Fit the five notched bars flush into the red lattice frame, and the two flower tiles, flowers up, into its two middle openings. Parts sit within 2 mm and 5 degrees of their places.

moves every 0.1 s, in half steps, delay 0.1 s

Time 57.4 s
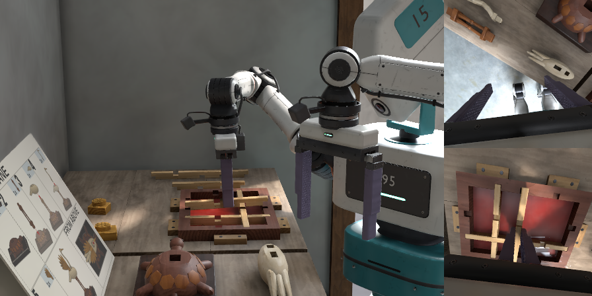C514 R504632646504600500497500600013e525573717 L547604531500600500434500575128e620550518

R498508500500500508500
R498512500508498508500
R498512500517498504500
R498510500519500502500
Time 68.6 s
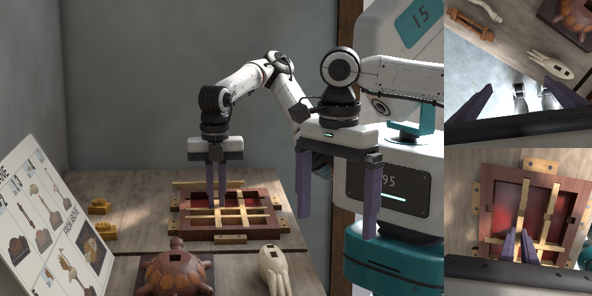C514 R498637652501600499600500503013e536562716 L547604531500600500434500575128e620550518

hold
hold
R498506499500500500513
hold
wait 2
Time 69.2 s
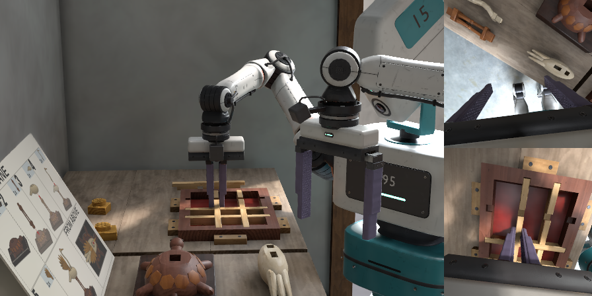C514 R497637652500600499600500503013e536562716 L547604531500600500434500575128e620550518

hold
hold
R500496500
R500486500
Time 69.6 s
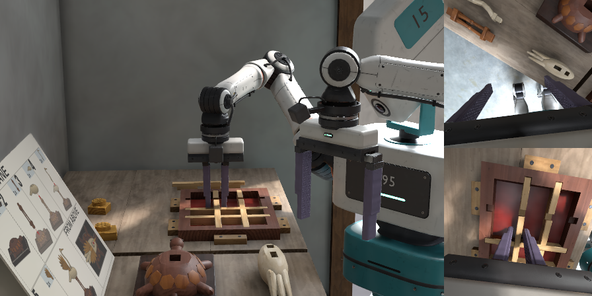C514 R497638651500600499600500503026e536562716 L547604531500600500434500575128e620550518

R499474502500498500500
R499454513500490500500
R498440527500478500500
R497450550500458500500
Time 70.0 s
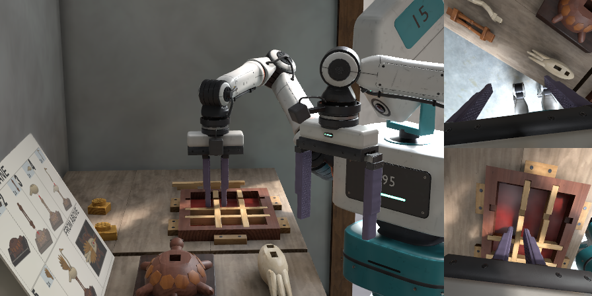C514 R497632653500600499600500506026e538562716 L547604531500600500434500575128e620550518

R495470569500442500510
R495488577500436500500
R495496577502434500500
R493500578504434499500e534528523
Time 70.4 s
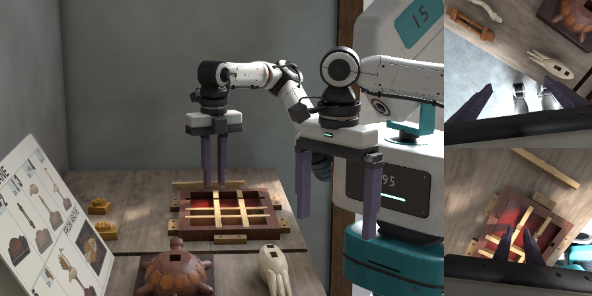C514 R496624666500600498590501544026e543571724 L547604531500600500434500575128e620550518

R493502578502434501500e537522518
R494500579502434501500e535528519
R494500579502434500500e533516511
R493502578502434500500e533514509
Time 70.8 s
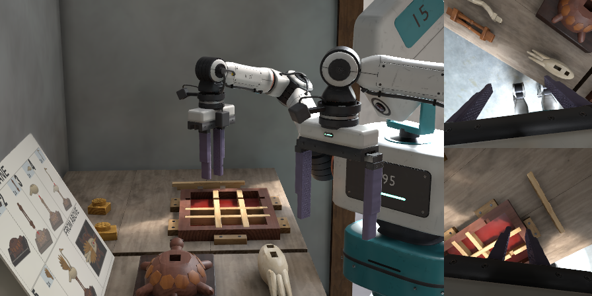C514 R495624680500600498563501578036e551578729 L547604531500600500434500575128e620549518

R495502575502434501500e525522511
R496506571502440501500e526512506
R496512563502446501500e523506503
R496514544502462500500e513508503
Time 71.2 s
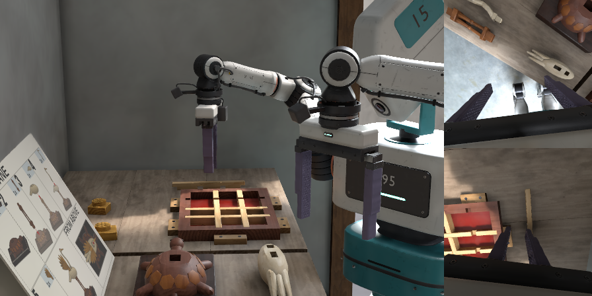C514 R493625699501600499514501599036e557581731 L547604531500600500434500575128e620549518

R498516525500478500500
R498510511
hold
R500500500
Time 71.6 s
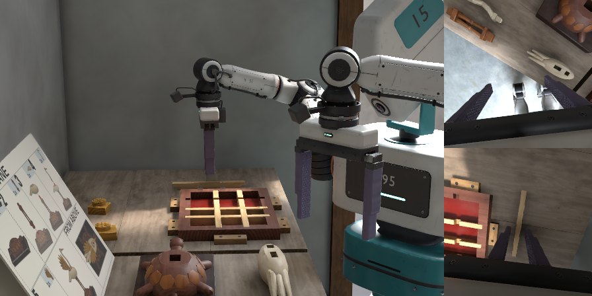C514 R493628705501600499494501600036e559583731 L547604531500600500434500575128e620550518

hold
R500502500
R500510500
R502520500502500501500
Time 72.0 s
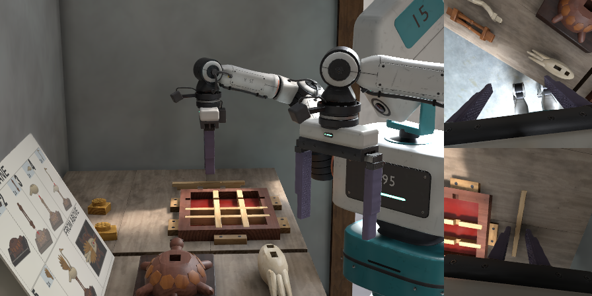C514 R493628706501600499495501600036e560583731 L547604531500600500434500575128e620550518

R502534500
R500544500
R500540500
R500526500
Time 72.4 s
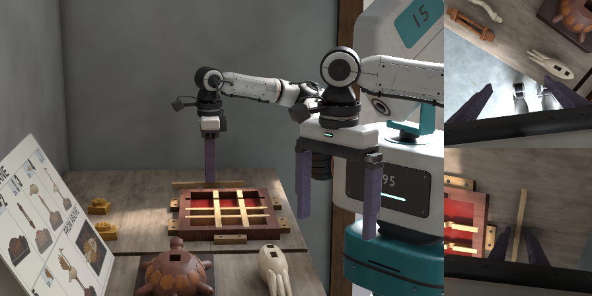C514 R493635706500600501495499600036e561585732 L547604531500600500434500575128e620550518

R500512500
R500504500
hold
R500500500500500500464
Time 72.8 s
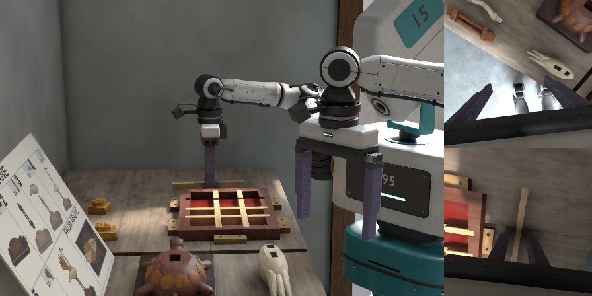C514 R493638706500600500495500600036e562586732 L547604531500600500434500575128e620550518

hold
hold
hold
hold
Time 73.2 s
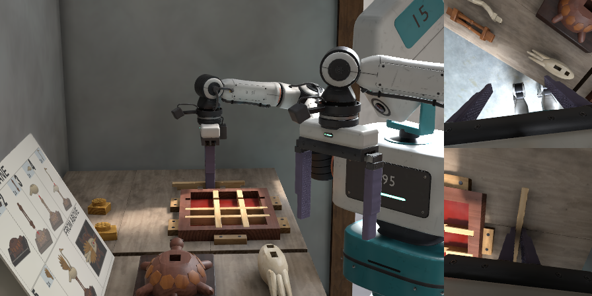C514 R493638706500600500495500600013e562586732 L547604531500600500434500575128e620550518

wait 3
R500488500
R501474498
R502454491
R504440481
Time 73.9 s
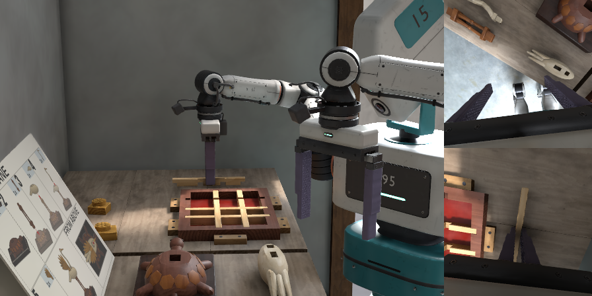C514 R493634705500600501495499600013e562585732 L547604531500600500434500575128e620550518

R512446454500500498500
R518462428499500496500e472484494
R523480413499502496500
R525494404499502496500
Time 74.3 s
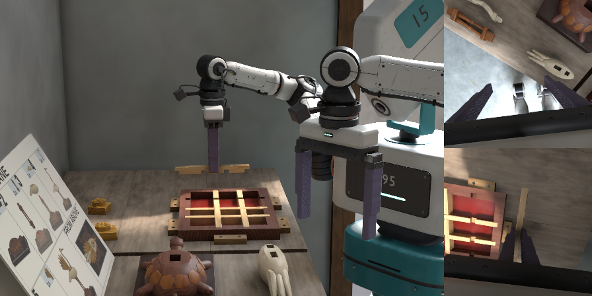C514 R496624694501600501495499600013e557580730 L547604531500600500434500575128e620549518

R524500402499502496500
R523504406497502495500e463468482
R522512417e474460477
R519522430497500497500e477470481
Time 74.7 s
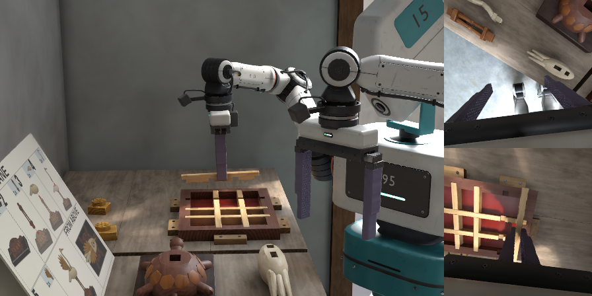C514 R502624673504600501496499600013e549575727 L547604531500600500434500575128e620549518

R512526454e481490490
R505524478
R500512492
R500504498
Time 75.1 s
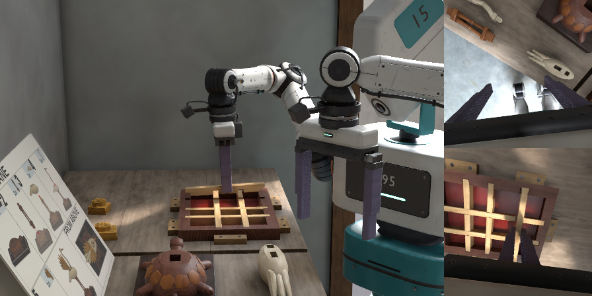C514 R504629665505600500496500600013e545571725 L547604531500600500434500575128e620550518

hold
hold
R502508500502502500500
R504514501
R504514501
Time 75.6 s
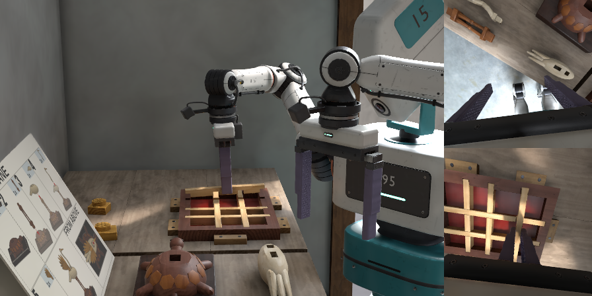C514 R504629665505600500496500600013e545571725 L547604531500600500434500575128e620550518

R500508500
R496504499
R492504500
R494506501499500502500
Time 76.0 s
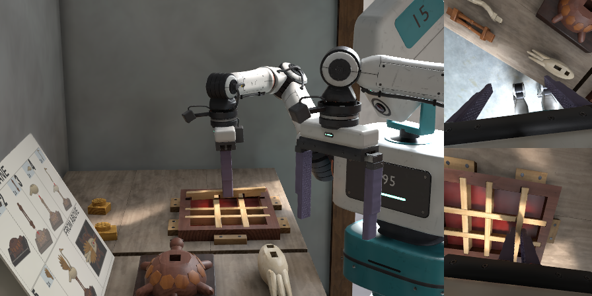C514 R504632665505600501497499600013e545571725 L547604531500600500434500575128e620550518

R498508500501500506500
R500510500508500508500
R500512500516500507500
R500510502519500504500
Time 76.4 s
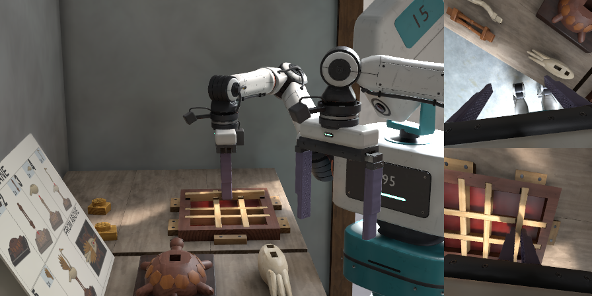C514 R504633665501600503497497600013e546571724 L547604531500600500434500575128e620550518

R500508500515500501500
R500506498508500500500
R501504494502500500500
R502504491
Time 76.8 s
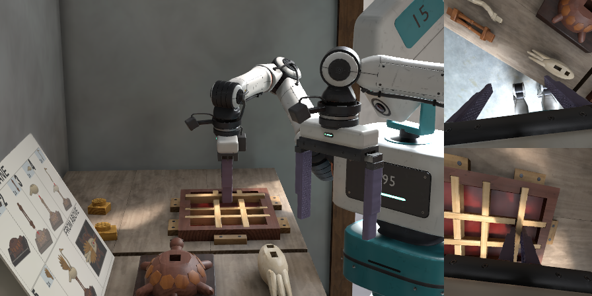C514 R504635665500599514497486599013e541567721 L547604531500600500434500575128e620549518

R503506493496500499500
R501508496487500499500
R499508496480500501500
R499510496480500501500
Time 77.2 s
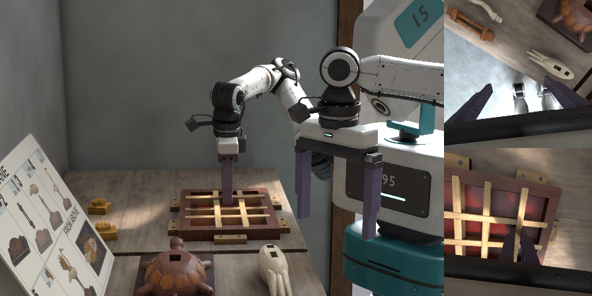C514 R504636665500599512497489599013e541568722 L547604531500600500434500575128e620550518

R500510498485500499500
R500508498
hold
hold
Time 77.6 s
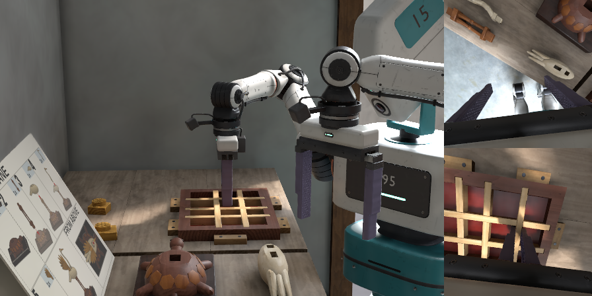C514 R504637664500600501497499600013e546572725 L547604531500600500434500575128e620550518

R500506498498500499513
hold
hold
hold
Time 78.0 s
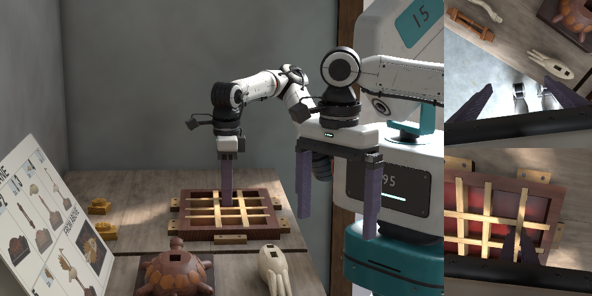C514 R504637664500600501497499600013e547572725 L547604531500600500434500575128e620550518

hold
hold
R500492500
R500482500
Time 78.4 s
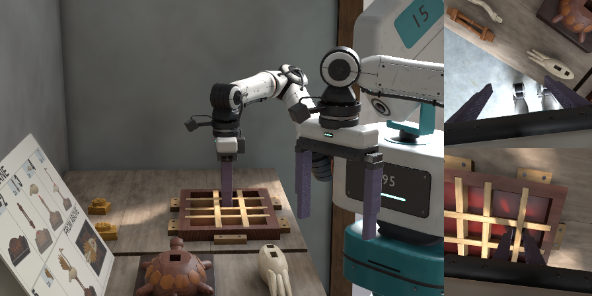C514 R504638664500600500497500600026e546572725 L547604531500600500434500575128e620550518

R495462495
R485440489
R465440475500498500500
R441456458
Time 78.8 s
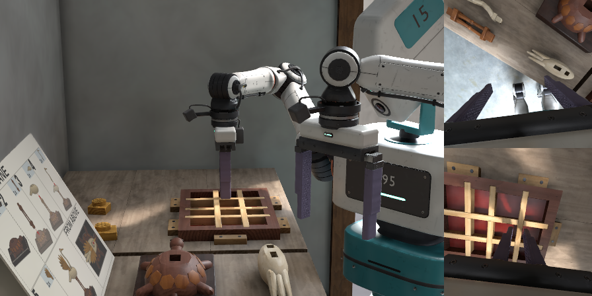C514 R502629663500600500497500600026e544571724 L547604531500600500434500575128e620550518

R422476446500496500520
R415492442500496500500
R414500438500496500500
R411502436499494502500
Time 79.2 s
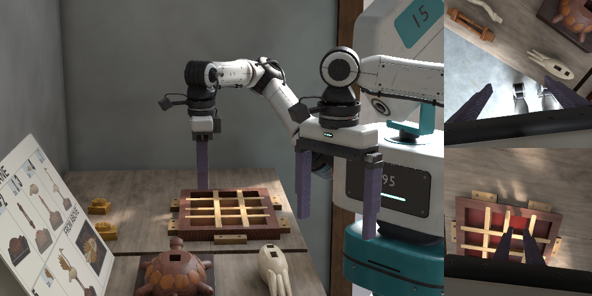C514 R487623652501600501494499600026e528565714 L547604531500600500434500575128e620549518

R409502437
R410502439499496502500
R409502437499494502500
R409500437499494502500
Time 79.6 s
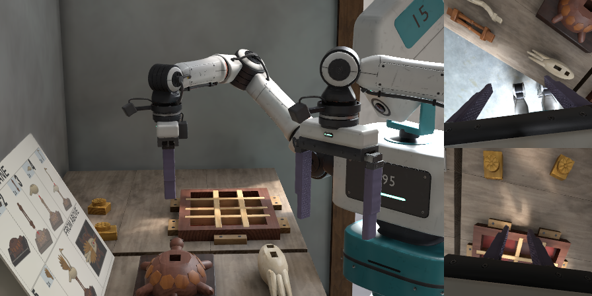C514 R468623639501600501491499600046e514559697 L547604531500600500434500575128e620549518

R410500439499494502500
R410502439
R414504440499496504500e453524412
R422508446499496504500e454534418
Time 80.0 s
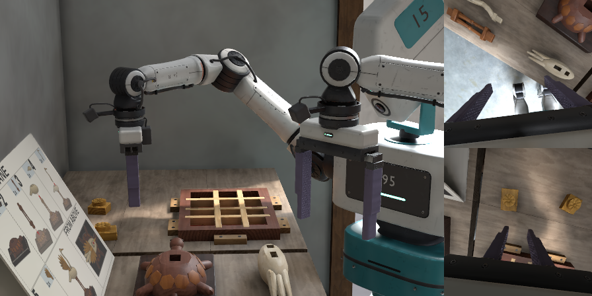C514 R449623625502600501487499599046e504557675 L547604531500600500434500575128e620549518

R439514459499496502500
R463518474
R481514488
hold
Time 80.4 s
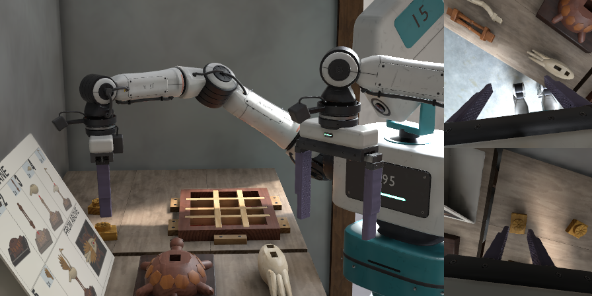C514 R437626616501600501485500599046e497564660 L547604531500600500434500575128e620549518

R498502499
hold
hold
R499506502500498502500
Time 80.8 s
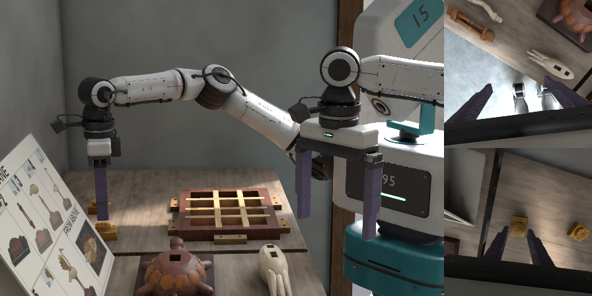C514 R436627616500600500485500599046e496564660 L547604531500600500434500575128e620549518

R497514503
R497526503498498500500
R499536502
R500532502500498500500
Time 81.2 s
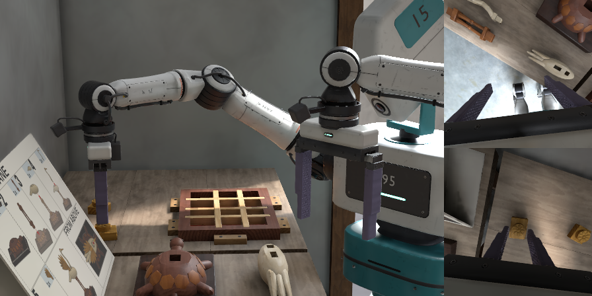C514 R435629616499600500484500599046e496565661 L547604531500600500434500575128e620549518

R500520500
R500510500
hold
hold
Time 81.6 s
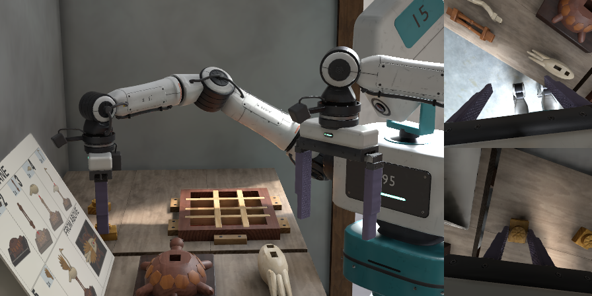C514 R435635616500600500482500598046e495566662 L547604531500600500434500575128e620549518

R500498500500500500460
R500500500500500500460
R500500500500500500460
hold
R500500500500500500460
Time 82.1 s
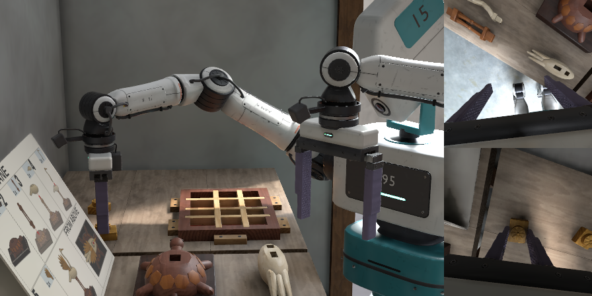C514 R435635616500600500482500598042e495566662 L547604531500600500434500575128e620549518

R500502500500500500490
R500502500500500500490
R500502500500500500490
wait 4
R500490500
R500474502
R509450504500494500500
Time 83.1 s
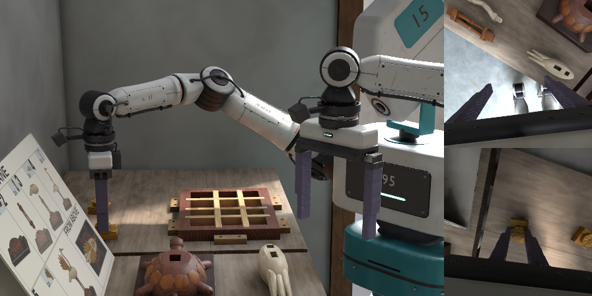C514 R435633617500600500483500598032e495565662 L547604531500600500434500575128e620549518

R523436511500486498500
R549446526500472498500
R573466540500458498500
R587484547499450496500e530498602
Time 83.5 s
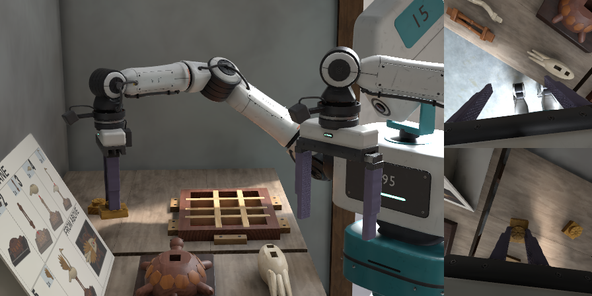C514 R443622621500600500467500595032e499561667 L547604531500600500434500575128e620549518

R594494550499448494500
R594500550499446494500
R594500552501446494500
R594500552501446496500
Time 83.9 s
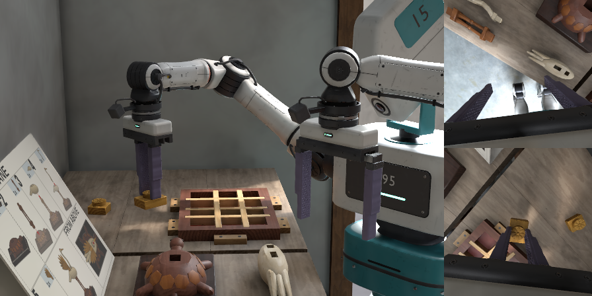C514 R463620631502600499433502574032e506562689 L547604531500600500434500575128e620549518

R594502552501446496500
R594502552503446493500e527542564
R592500552504446493500e535528555
R592500552503446495500e543522552
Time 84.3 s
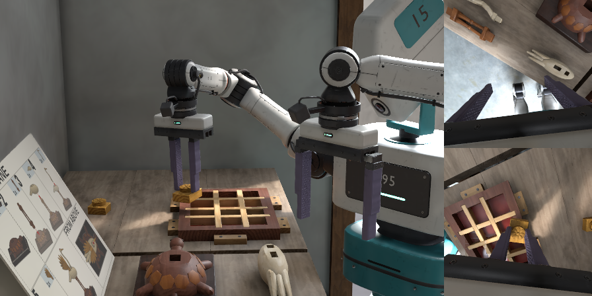C514 R483621643504600501409503542032e511572706 L547604531500600500434500575128e620550518

R590504551503448495500e546520549
R583512546503454495500e544518541
R569522539503462495500e543514535
R543526525503476495500e532506523
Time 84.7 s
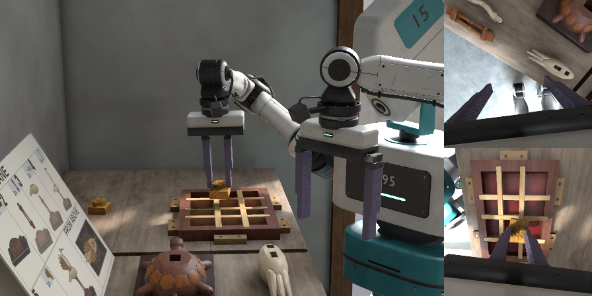C514 R501622653505600504400504507032e521578717 L547604531500600500434500575128e620550518

R521524511501488498500e519502512
R507516504501496498500e510500506
hold
R500500500
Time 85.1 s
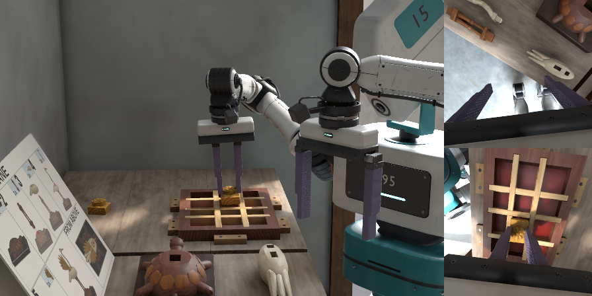C514 R505627656506600505400506498032e526579720 L547604531500600500434500575128e620550518

hold
R500500500
R500504500e507494503
R498510500500500502500e513488503
R499508502e515488503
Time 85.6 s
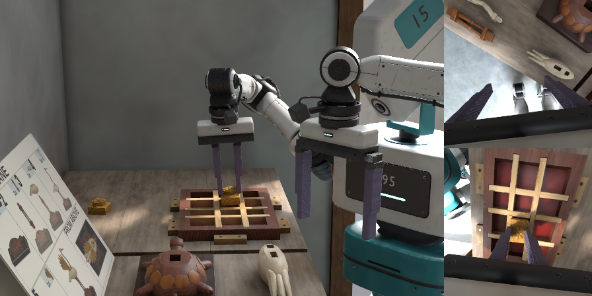C514 R505627655506600505400506498032e526578720 L547604531500600500434500575128e620550518

R500506500e513488501
R497502497e510482498
R497502495e507482496
R495502495e507484496
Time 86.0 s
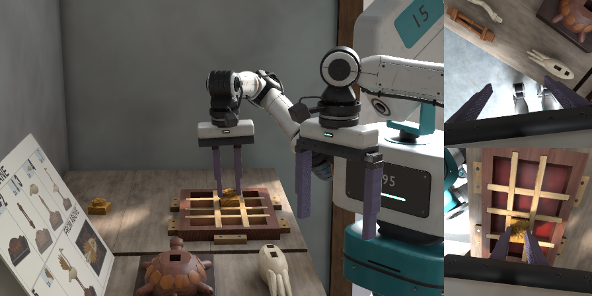C514 R505628656505600506400505498032e529575720 L547604531500600500434500575128e620549518

R495502495498500500500e510484498
R498504499497500503500e513494503
R500510500496500507500
R500514502494500508500
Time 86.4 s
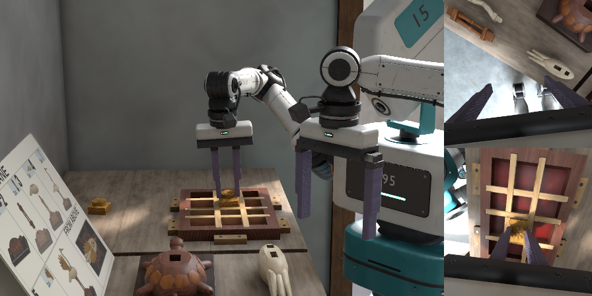C514 R505629655505600505400505498032e531572720 L547604531500600500434500575128e620549518

R500516502494500508500
R500516502
R500516502499500504500
hold
